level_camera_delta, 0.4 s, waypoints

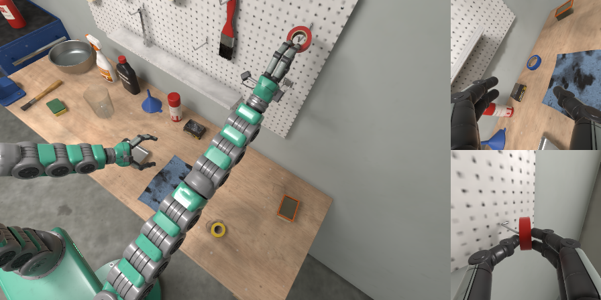R 208 393 550, 48 -64 60, -40 -77 -50, 14, tips 0 -16 145, 12 15 146, -12 15 147. L -222 857 493, 80 43 41, -3 72 -70, 89, tips 0 54 145, 12 -53 147, -12 -53 147. Camera 1105, 7 85 51, 100 -8 0

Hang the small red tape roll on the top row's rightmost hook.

R505513507503500497486t500511496i500490496m500489496 L500500500500500500501t500499500i500500500m500500500
